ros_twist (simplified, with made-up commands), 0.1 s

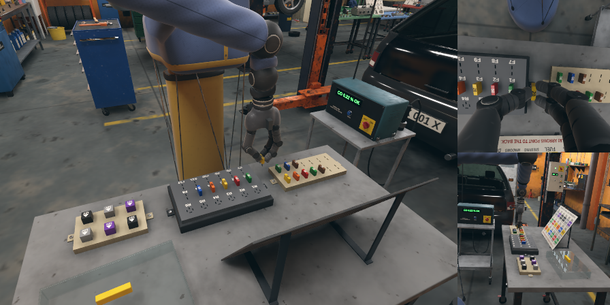R 653 -21 121, 1 6 -100, 2 100 6, 2, tips 0 -13 175, 15 12 177, -15 12 178. Base. Camera 1257 -404 620, -75 33 -57, 40 92 0

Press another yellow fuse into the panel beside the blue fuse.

twist: {linear: {x: 0.010, y: -0.234, z: 0.003}, angular: {x: 0.00, y: 0.00, z: 0.00}}
gripper: {position: 0.000}
thumb: {thumb_x: 0.000, thumb_y: 0.000, thumb_z: 0.000}
index: {index_x: 0.000, index_y: 0.000, index_z: 0.000}
middle: {middle_x: 0.000, middle_y: 0.000, middle_z: 0.000}
cmd_vel: {linear: {x: 0.000, y: 0.000}, angular: {z: 0.00}}
